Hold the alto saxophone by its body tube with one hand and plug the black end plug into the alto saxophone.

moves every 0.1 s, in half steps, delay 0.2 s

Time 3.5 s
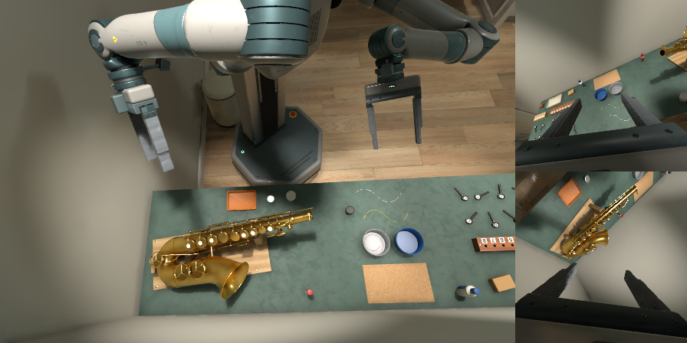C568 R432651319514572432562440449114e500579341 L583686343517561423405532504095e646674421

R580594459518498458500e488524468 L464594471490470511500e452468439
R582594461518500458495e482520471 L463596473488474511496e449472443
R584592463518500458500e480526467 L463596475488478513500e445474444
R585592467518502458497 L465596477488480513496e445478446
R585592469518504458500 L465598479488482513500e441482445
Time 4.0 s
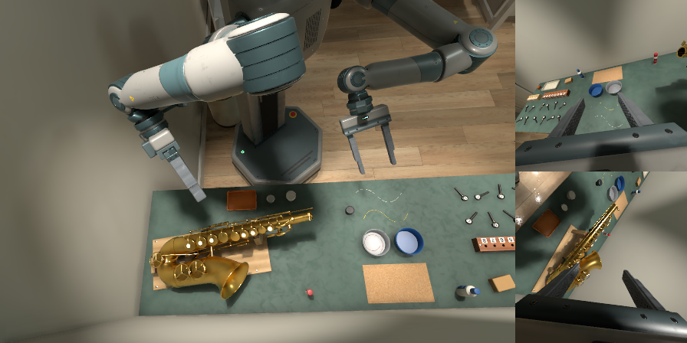C568 R450672309538571442542430442104e497585334 L575706335531559425405525480079e636667407

R586592473516504458496 L465598479488484513496e435482445
R586594479516506458500e458546452 L464600481488486514500e434508453
R586592488514508457497e441538456 L464598481488488514496e435522457
R587590496514510459500e440546453 L462596483488490514500e440544464
R586588504511512461500e449570445 L464592483488490514500e447562475
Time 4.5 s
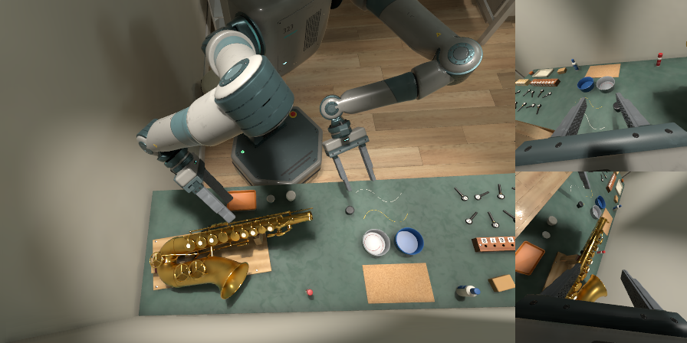C568 R470694302560562450515429431094e491595324 L567730329537554424407512464067e622663395

R576576506509512465500 L470580486490492513500e457566486
R560560506506510473500 L477562489493494509500e469554492
R538536505502506482500 L487538494495496505500e478534495
R517516506501502492497 Le488514496
R505504507500500498497 L497504504
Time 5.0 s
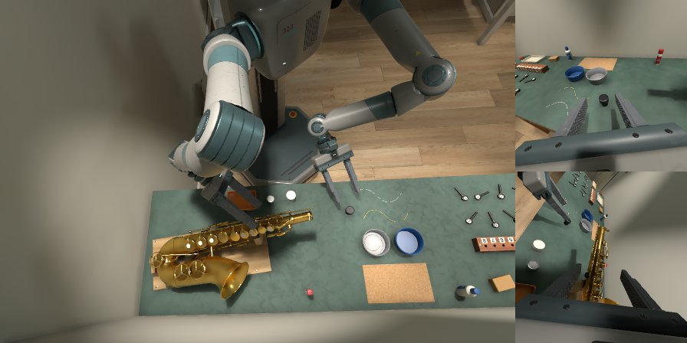C568 R485710301570549449493433426094e480607313 L561747325537552423409502458067e611675390

R501498504500500500497 L499500504
R500498502
hold
hold
hold
